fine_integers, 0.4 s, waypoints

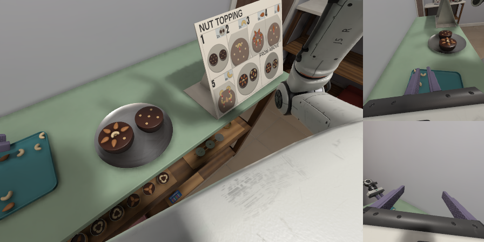R 446 -153 429, 79 61 -7, 61 -79 4, 128. L 512 289 92, 32 -73 -60, -92 -40 0, 22. Camera 136 -32 443, 54 -26 -80, -44 -90 0
44640,-15282,42888,-19152,-6904,-18089,12800,51218,28916,9182,20432,-13451,10171,2245

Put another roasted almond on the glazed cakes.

44656,-15299,42880,-19173,-6883,-18102,12800,53280,34315,6656,21833,-11544,11216,2245
